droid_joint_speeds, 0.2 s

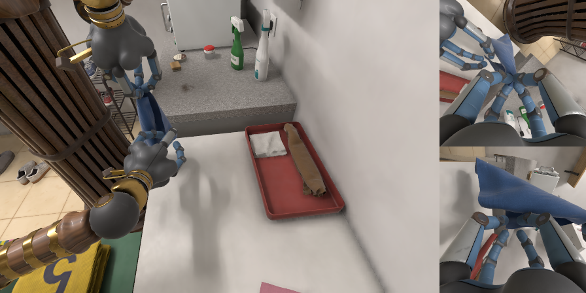R joints 71 63 -93 114 131 -66 -38, 522 -102 988, -22 93 -30, 51 37 78, 32, tips 0 -26 179, 26 0 179, 0 26 179, -26 0 179. L joints 11 114 -88 104 125 -99 114, 463 -73 1141, -18 23 -96, -93 -36 8, 6, tips 0 14 175, 12 -1 174, -1 -12 174, -10 3 173. Torso joints 261. Base. Camera 834 -444 1419, -26 62 -74, 94 33 -5

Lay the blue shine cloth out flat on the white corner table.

[-0.03, -0.02, -0.02, 0.03, -0.04, 0.05, 0.03, 0.84, 0.000, 0.000, 0.000, 0.000, 0.000, 0.000, 0.000, 0.000, 0.000, 0.000, 0.000, 0.000, 0.00, 0.00, 0.00, 0.00, 0.00, 0.00, 0.00, 1.00, 0.000, 0.000, 0.000, 0.000, 0.000, 0.000, 0.000, 0.000, 0.000, 0.000, 0.000, 0.000, 0.000, 0.000, 0.000, 0.00]
